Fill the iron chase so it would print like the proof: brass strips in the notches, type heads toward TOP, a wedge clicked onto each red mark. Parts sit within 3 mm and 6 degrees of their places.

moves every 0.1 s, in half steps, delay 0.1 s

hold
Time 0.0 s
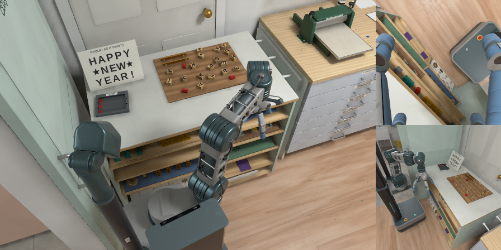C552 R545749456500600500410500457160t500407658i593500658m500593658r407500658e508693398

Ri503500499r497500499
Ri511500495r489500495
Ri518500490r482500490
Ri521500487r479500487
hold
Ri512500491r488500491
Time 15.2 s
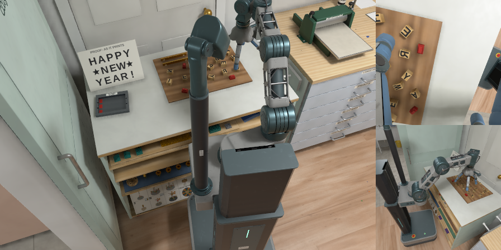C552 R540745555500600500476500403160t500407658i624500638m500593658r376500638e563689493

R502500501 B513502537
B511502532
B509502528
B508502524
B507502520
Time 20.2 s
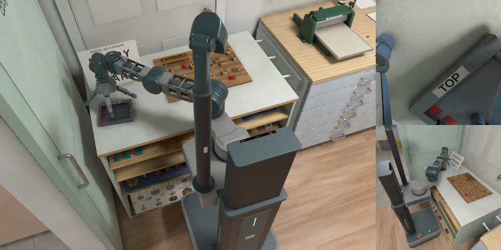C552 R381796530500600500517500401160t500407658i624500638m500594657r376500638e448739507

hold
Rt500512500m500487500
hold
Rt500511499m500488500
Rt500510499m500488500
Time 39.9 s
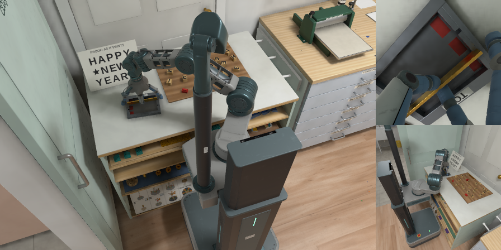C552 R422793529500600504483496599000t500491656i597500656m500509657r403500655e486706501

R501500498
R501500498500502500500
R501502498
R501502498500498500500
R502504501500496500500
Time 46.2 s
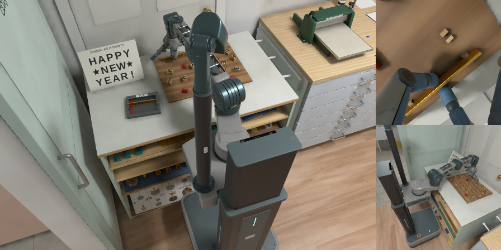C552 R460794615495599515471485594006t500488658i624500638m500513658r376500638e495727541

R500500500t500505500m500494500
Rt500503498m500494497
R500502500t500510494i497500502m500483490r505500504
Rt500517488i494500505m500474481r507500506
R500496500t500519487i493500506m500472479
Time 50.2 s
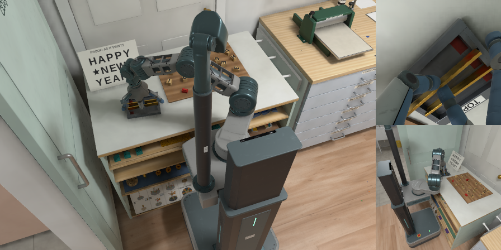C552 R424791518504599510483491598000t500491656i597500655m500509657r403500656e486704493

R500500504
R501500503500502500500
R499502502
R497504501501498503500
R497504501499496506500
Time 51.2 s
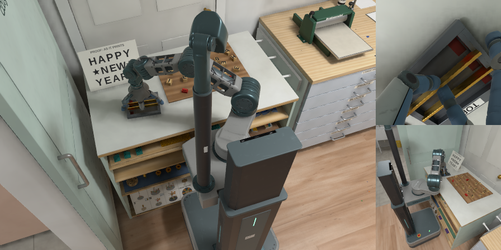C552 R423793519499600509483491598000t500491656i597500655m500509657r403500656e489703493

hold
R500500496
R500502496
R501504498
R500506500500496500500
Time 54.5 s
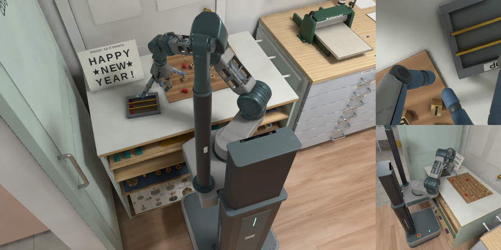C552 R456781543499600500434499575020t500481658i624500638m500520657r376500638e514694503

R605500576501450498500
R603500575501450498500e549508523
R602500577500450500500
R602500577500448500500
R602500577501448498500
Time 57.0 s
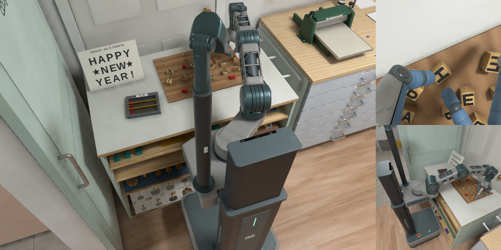C552 R544785607500600500421500439020t500481658i624500638m500520657r376500638e548713535

R508524493500508500500
R510530494500508500500
R505530498
R501522498e504516500
R498514499e502512501
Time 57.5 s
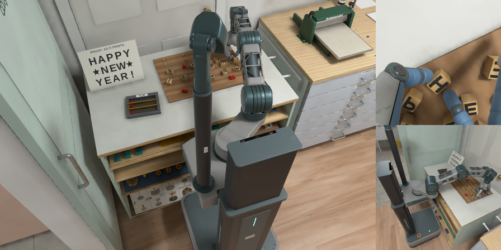C552 R546791606500600500418500442030t500476658i624500638m500524657r376500638e550716535

hold
R500502500
hold
hold
hold
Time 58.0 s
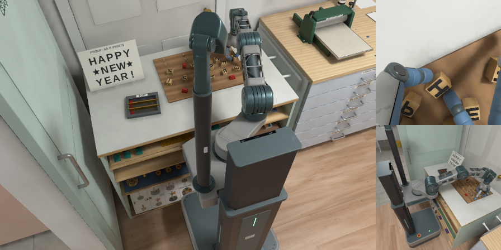C552 R546792606500600500418500442030t500476658i624500638m500524657r376500638e550716535

Rt500505500m500496500
hold
Rt500505500m500496500
Rt500505500m500496500
Rt500503499m500497499
Rt500507496i498500502m500488494r502500502
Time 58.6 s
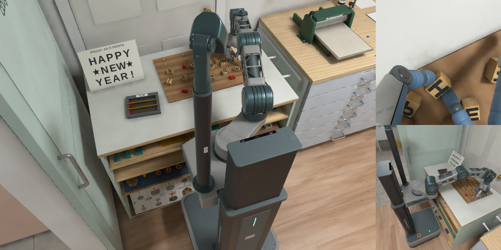C552 R546792606500600500418500442021t500481658i624500638m500521658r376500638e550716535

Rt500512493i495500505m500480489r506500505
Rt500514492i493500506m500478487r507500506
R500496500i493500506m500478488r507500506
R500492500i493500506r507500505
R500478500i493500505r507500505
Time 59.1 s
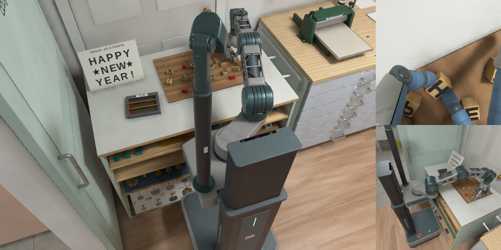C552 R546792606500600500418500442018t500482656i616500646m500520657r385500646e550716535

R500458500r507500505
R491452495i496500503r507500505
R478468486500502500500i494500504r507500505
R454480472500506500500r504500502
R429482455500510500500i498500501r501500500
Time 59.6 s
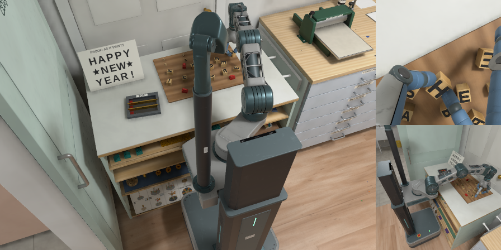C552 R541783603500600500417500444018t500482656i607500651m500520657r394500652e548710532

R406484441500510500500i499500500r497500498e470466458
R395490433498510499500i499500501r498500498
R390496433497512501500i496500502r502500501
R389498432499512502500
R390500433499512502500i499500500r505500503
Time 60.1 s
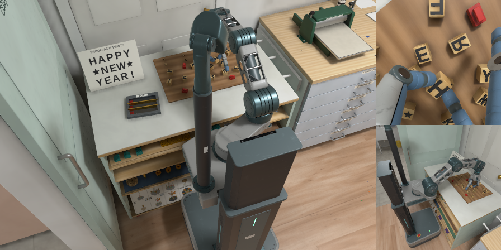C552 R514781587500600501412500453018t500482656i603500653m500520657r395500652e538701520

R391500432499512502500i498500501
R389500432497512501500i497500501e457490469
R390500433498512499500e455498470
R393500432500512500500i497500501
R390500433499510502500t500513494i497500501
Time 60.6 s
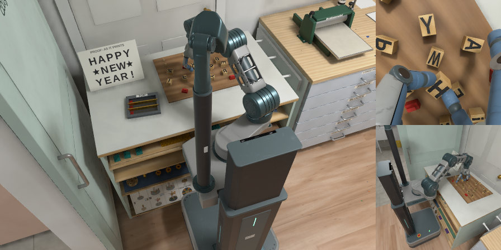C552 R485781569500600501407501463018t500482656i600500655m500520657r398500654e526698512

R390498433499510502500
R390500433500512500500
R390500433500512500500
R390500433497512501500e441512488
R390500433499512502500e437516486
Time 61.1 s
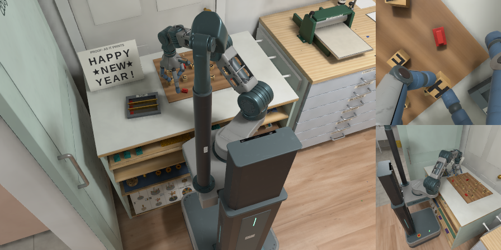C552 R456781551500600500404500474018t500482657i597500655m500519657r398500654e511698507

R394502435500512500500e433516486
R401510439500510500500e437516486
R418520450499508502500
R440524463499506502500
R461522476
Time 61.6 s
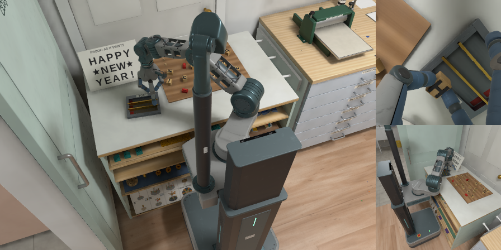C552 R432784536500600500402500482018t500482657i597500655m500519657r398500654e495702504

R479516487500502500500
R493506496
hold
hold
R501508503
R501516503500498500500
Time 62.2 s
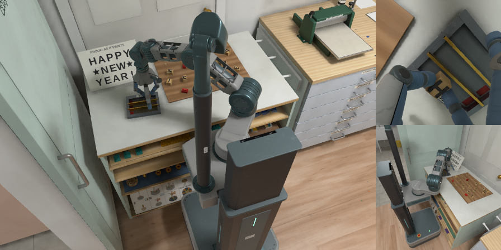C552 R430786535500600500401500483018t500482657i597500655m500519657r398500654e493703504

R501518503
R502516501
R501510498
R500506496
R502508496
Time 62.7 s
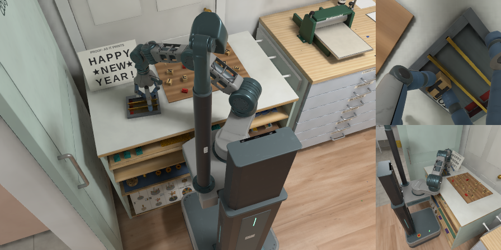C552 R430790535500600500402500483018t500482657i597500655m500519657r398500654e492705504

R502512501
R501512503
R499512502
R500510500
R500508500
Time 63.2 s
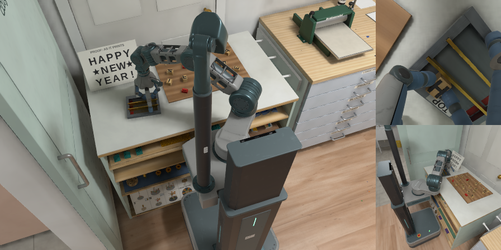C552 R430793535500600500402500483018t500482657i597500655m500519657r398500654e492706505

hold
hold
hold
R496498498504502493500t500507497m500488495
R494494499504502484500t500499500m500500501
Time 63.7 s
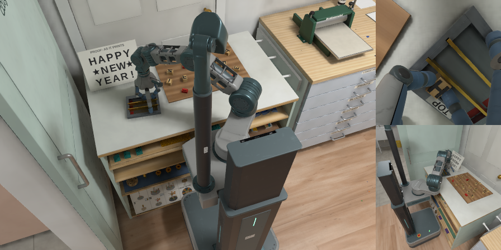C552 R430794535501600500401501483018t500482657i598500655m500519657r398500654e490706505

R491490500506500470500t500498500m500502500
R493486501508500462500t500496500m500503499
R504490497506500465500
R517494497506500474500t500497500i502500499r499500499
R530496502i512500494m500501500r489500493
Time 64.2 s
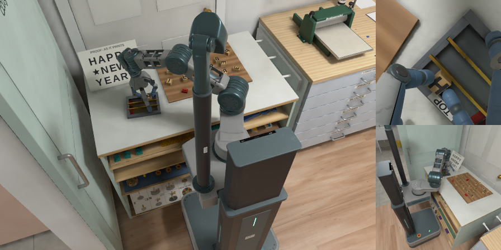C552 R430791535526596504405526484026t500478657i598500655m500523657r398500654e472706502

R531498505503500495500t500498500i515500492r486500491
R524498505i518500489m500501501r486500490
R513500502i514500490r488500491
Ri511500491r491500493
R501498498
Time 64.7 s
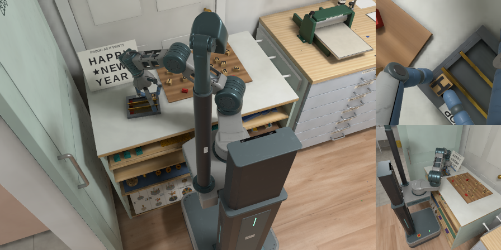C552 R436791536530595505406530484030t500476657i618500643m500525657r381500642e474705501

R494490499
R491482500
R505476503500506504500i501500499r499500499
R533474510501512512500i501500499r499500499
R570468522503522520500i501500499r499500499e610486509
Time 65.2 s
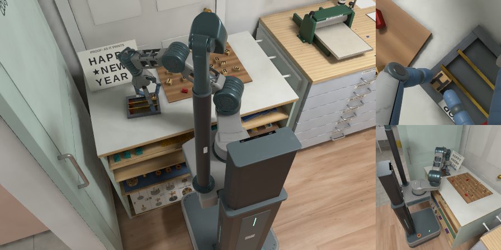C552 R436787536528596504405529487030t500476657i623500639m500525658r377500639e479702502

R593464529503530526500r499500499
R612472532501536530500
R621482535498540530500
R626492535496542525500
R624498534497542519500
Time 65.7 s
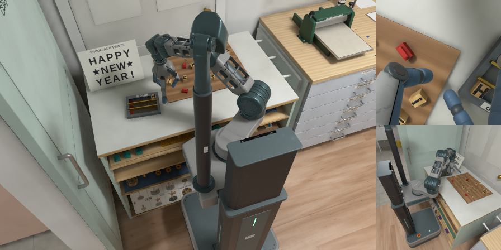C552 R462781544506600502402506517030t500476657i623500639m500525658r376500638e517696501

R621502535499540511500
R617504535498540504500e575490489
R604510530497534501500e555502497
R584518525498528499500
R558520518500520500500
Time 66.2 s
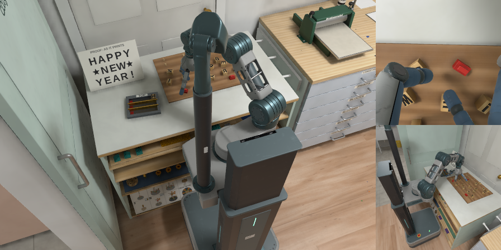C552 R492782552499600500413500549030t500476657i623500639m500525658r376500638e535693499

R535518511501512498500
R518508505501506498500
hold
hold
hold
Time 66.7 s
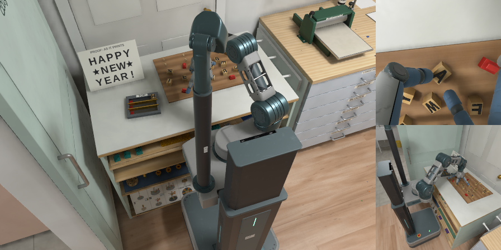C552 R499785554500600500417500556030t500476657i623500639m500525658r376500638e537694499

R498512495
R496524491
R497530492
R497530496500502500500
R499524497
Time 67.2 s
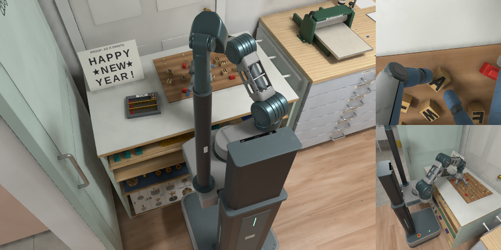C552 R498791553500600500418500557030t500476657i623500639m500525658r376500638e536695499

R500514500
R500504500
hold
R500500500
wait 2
Rt500504500m500495500
hold
Rt500504500m500495500
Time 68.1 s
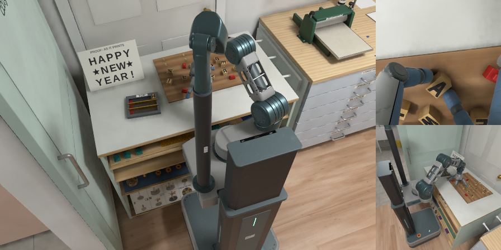C552 R498792553500600500418500557026t500478657i623500639m500522658r376500638e535696500

Rt500504500m500495500
Rt500502499m500496498
Rt500507497i498500502m500488494r502500502
Rt500512493i495500505m500480488r505500505
Rt500514493i493500506m500478488r507500506
R500498500t500514493i492500506r507500506
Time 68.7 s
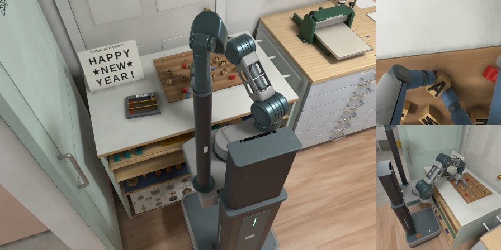C552 R498792553500600500418500557018t500481656i621500641m500518657r379500641e535696500

R500492500i493500506r507500506
R500478500i493500505r507500505
R500458500i493500505r506500504
R494454499500506500500
R480468495500518500500i495500503r506500504
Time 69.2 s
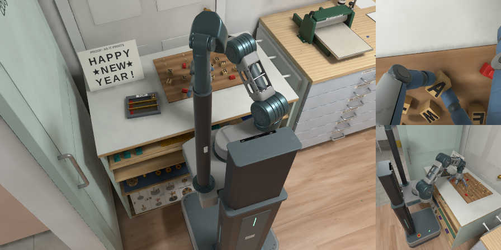C552 R498786553500600500418500557018t500481656i610500650m500518657r390500649e536693498

R458482490500536500500i496500502r507500504
R432482484500560500500e469508500
R412484478500578500500i496500502
R404490474500588500500i495500503r504500502
R401496474499592502500
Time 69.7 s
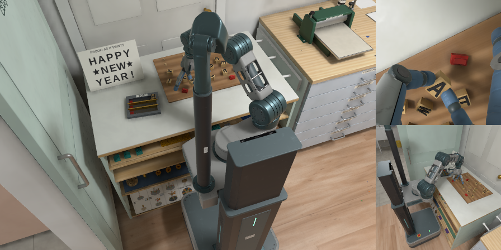C552 R482781549500600500455500589018t500481656i604500653m500518657r397500653e527694499

R401500474499592502500i496500502r504500502
R401500474499592502500e443522511
R401500474500592500500e440530508
R401500474500592500500e437528509
R401500474502594501500i498500500r502500501
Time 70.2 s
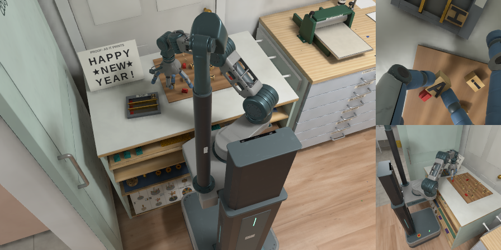C552 R456781542501600500537500593018t500481656i599500655m500518657r401500655e511700502

R401502474502592501500
R403504475499590502500
R411510477499582502500
R427520481502570501500
R445524485502554501500
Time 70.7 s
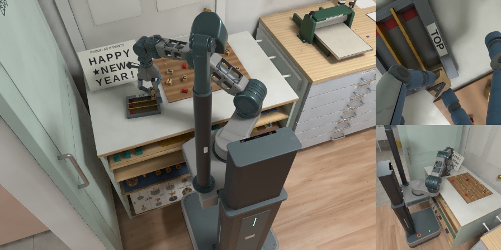C552 R431782536501600499592500539018t500481656i597500655m500518657r402500656e493706504

R464522491501536503500e474522503
R482514495499518502500e487518503
R493506496500506500500
hold
hold
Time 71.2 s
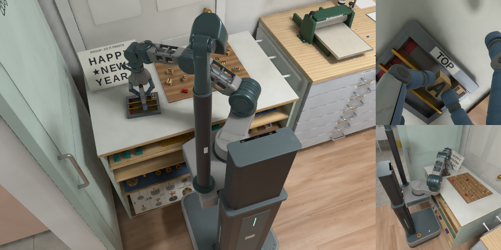C552 R424786534500600500599500516018t500481656i597500655m500518657r402500656e488710504

hold
hold
hold
R501506503
R502514505
R502518505500502500500
